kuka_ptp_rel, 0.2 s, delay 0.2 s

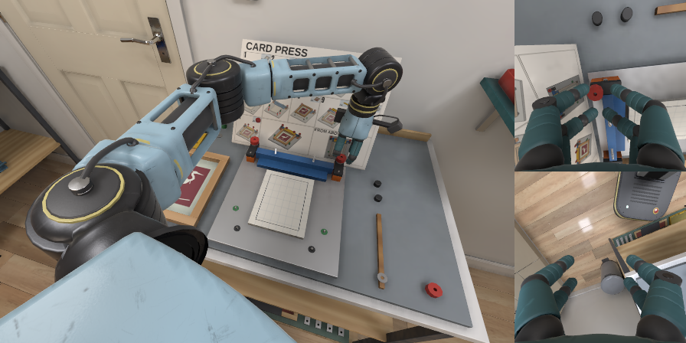R joints 143 91 -133 133 97 -98 -54, 336 -324 153, 0 0 -100, -13 99 0, 70, tips 19 -43 131, 19 43 131, -19 43 131, -19 -43 131. L joints 86 37 -84 75 -95 92 -119, 565 213 100, 0 0 -100, -92 -39 0, 27, tips 19 21 129, 19 -22 130, -19 -11 126, -19 11 126. Torso joints 639. Base. Head 47 50. Camera 106 56 535, 44 47 -77, 73 -68 0

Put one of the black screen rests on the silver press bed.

R: PTP_REL {A1 0.01, A2 -0.03, A3 0.01, A4 0.03, A5 0.02, A6 0.00, A7 0.05}
R: GRIP(69.9)
L: PTP_REL {A1 -1.36, A2 -4.95, A3 -0.43, A4 -1.26, A5 -1.26, A6 -1.45, A7 15.29}
L: GRIP(32.9)
L: SET_thumb({thumb_x 0.0, thumb_y 0.9, thumb_z -0.5})
L: SET_middle({middle_x 0.0, middle_y -1.3, middle_z 0.7})
L: SET_ring({ring_x 0.0, ring_y 1.3, ring_z 0.6})
